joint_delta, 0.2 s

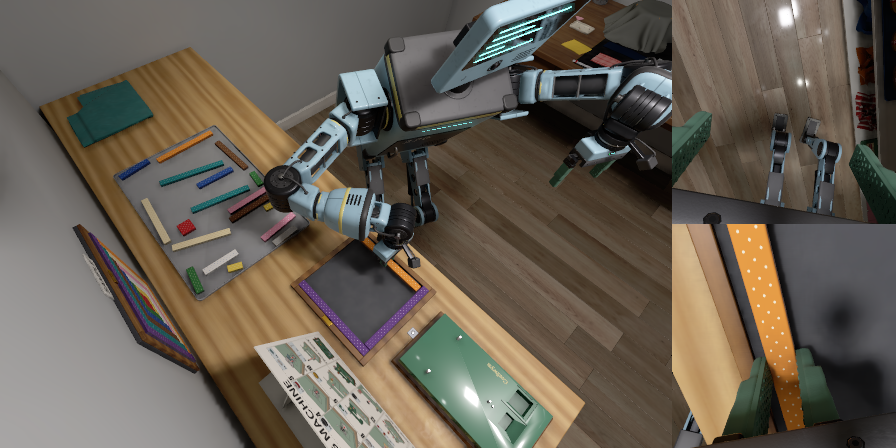R joints 114 58 -81 117 88 -94 32, 459 -270 37, -2 1 -100, 45 -89 -1, 21. L joints 157 37 -92 95 -61 105 -118, 478 182 295, 0 0 -100, 0 -100 0, 110. Torso joints 319. Base. Camera 849 -564 948, -51 17 -85, 28 96 3

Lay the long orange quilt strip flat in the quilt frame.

R492501499498494510497492
